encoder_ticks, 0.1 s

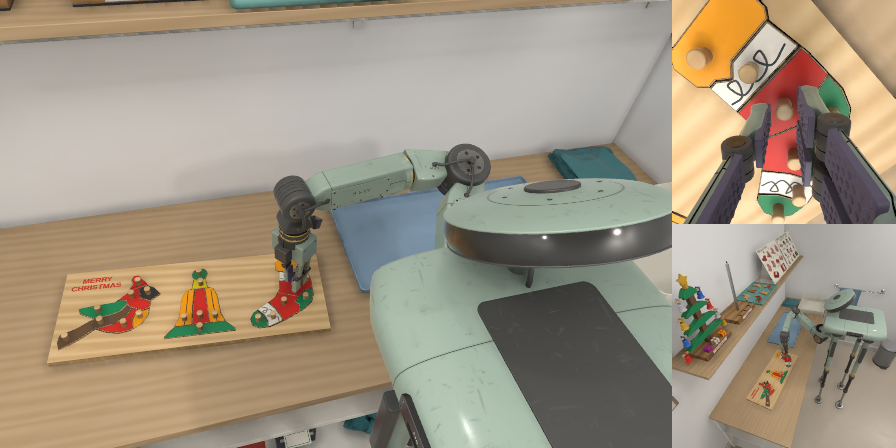R joints 31 109 -78 126 -68 88 148, 525 218 54, 0 0 -100, -78 -63 0, 19. Torso joints 506. Base. Camera -183 368 976, 66 -22 -72, -26 -96 6
2400,3288,1157,3480,1277,3046,3728,19,506,0,0,2048

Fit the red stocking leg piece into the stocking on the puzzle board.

2402,3304,1187,3480,1307,3059,3735,19,506,0,0,2048
